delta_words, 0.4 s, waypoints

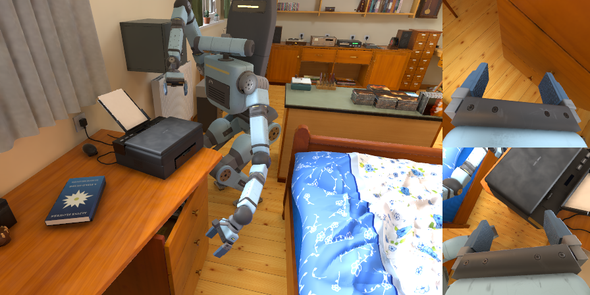R -234 428 1341, 15 69 -71, -94 -12 -32, 94. L -19 884 739, -68 69 -25, -34 0 94, 94. Camera 1102, 1 50 87, 100 -1 0

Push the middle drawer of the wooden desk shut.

R up 1 tipaway 0 L right 10 up 7 near 2 tipaway 0
